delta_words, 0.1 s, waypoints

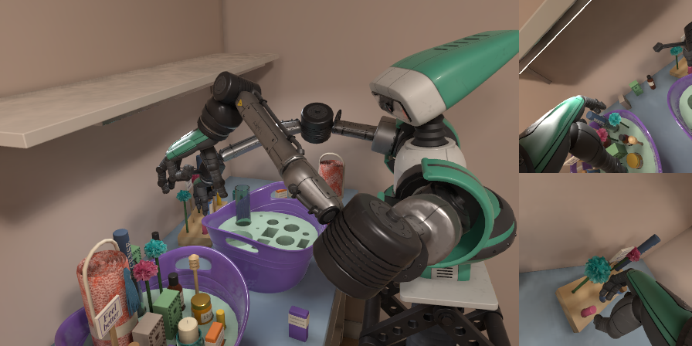R -193 559 1105, -1 100 0, -37 0 93, 32, tips 15 23 124, 24 70 125, 7 71 125, -10 40 66, -21 39 59. L -134 305 690, 0 100 0, 95 0 -32, 96, tips 15 12 123, 24 -105 124, 6 -106 125, -10 -40 66, -22 -39 60. Base. Camera 684, -1 37 93, 100 2 0

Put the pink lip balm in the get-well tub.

R right 1 down 6 tipaway 0 close 1t499501500i500501500m500500500r501500500l500501500 L right 1t500500500i499500500m500500500r499500500l500500500 B500500500
